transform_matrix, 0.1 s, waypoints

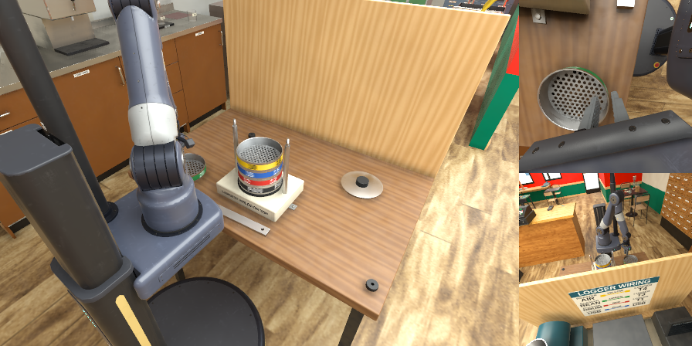R 246 212 75, 0 -1 -100, -91 -41 1, 24. Base. Camera -257 -542 758, 61 47 -63, 60 -80 -1
matrix: 0.411 -0.912 -0.003 0.246 -0.912 -0.411 -0.006 0.212 0.004 0.005 -1.000 0.075; gripper: 0.024
base: 0.000 0.000 0.000

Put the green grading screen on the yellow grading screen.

matrix: 0.406 -0.914 -0.007 0.246 -0.914 -0.406 -0.006 0.212 0.003 0.008 -1.000 0.065
base: 0.000 -0.001 0.000
